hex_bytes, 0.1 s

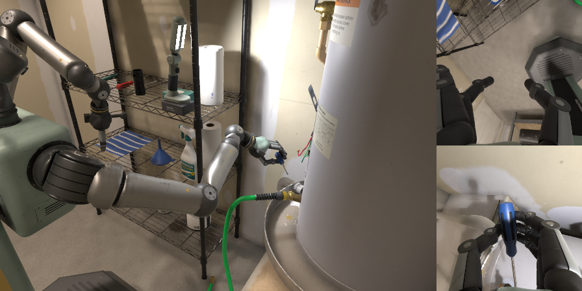R 256 622 1030, 83 54 13, 53 -84 8, 18, tips 0 -19 144, 23 16 146, 0 17 146, -23 17 146. L -457 514 979, -22 95 21, 37 28 -89, 55, tips 0 37 145, 23 -101 131, 0 -35 146, -23 -101 131. Camera 1355, 0 48 88, 100 0 0

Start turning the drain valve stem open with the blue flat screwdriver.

7C779D8547FB7F7827F94800800800800800800800800800800800800800800800800800800901800800800800800800800800800800800800
